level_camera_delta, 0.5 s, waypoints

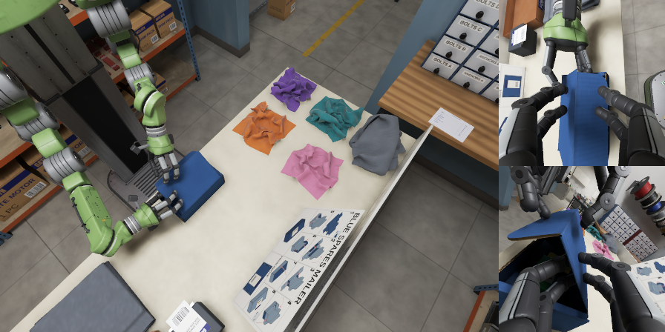R -271 893 338, 73 19 65, 60 -64 -49, 2, tips 17 -17 144, 18 1 141, -18 7 143, -18 -10 143. L -305 847 400, 2 82 -58, -68 44 59, 46, tips 18 31 147, 18 -31 147, -18 -31 147, -18 29 146. Base. Camera 1806, -2 89 45, 100 2 0

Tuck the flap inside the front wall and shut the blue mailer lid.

R500498500501500500498t500505498i500494497m500492497r500508497 L501502499500500500499t500500500i500500500m500500500r500506502 B500500500
